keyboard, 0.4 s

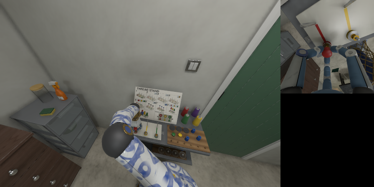R -38 721 403, 0 100 0, 38 0 -92, 22, tips 0 -19 146, 16 9 146, -18 9 146. Base. Camera 784, 0 65 76, 100 0 0

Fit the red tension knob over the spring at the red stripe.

> f1 q19 z5 thumb 0 -8 2 index 8 4 2 middle -8 5 3
